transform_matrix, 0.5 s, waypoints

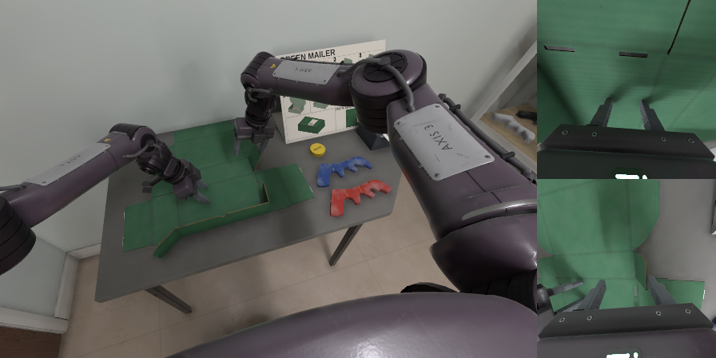R 656 -123 93, 8 21 -97, 3 -98 -21, 74. L 590 46 18, 1 -40 -92, 100 0 0, 49. Base. Head -17 53. Camera 122 -23 650, 58 -18 -80, -30 -96 0
right matrix: 0.996 0.027 0.081 0.656 0.009 -0.977 0.213 -0.123 0.085 -0.212 -0.974 0.093; gripper: 0.074
left matrix: 0.000 1.000 0.005 0.590 0.919 0.002 -0.395 0.046 -0.395 0.005 -0.919 0.018; gripper: 0.049
base: 0.000 0.000 0.000
head: -0.301 0.920

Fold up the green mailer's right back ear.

right matrix: 0.996 0.049 0.070 0.655 0.015 -0.906 0.423 -0.063 0.084 -0.420 -0.904 0.056; gripper: 0.040
left matrix: 0.000 1.000 -0.001 0.587 0.920 0.000 -0.392 0.046 -0.392 -0.001 -0.920 0.004; gripper: 0.050
base: 0.000 0.000 0.001
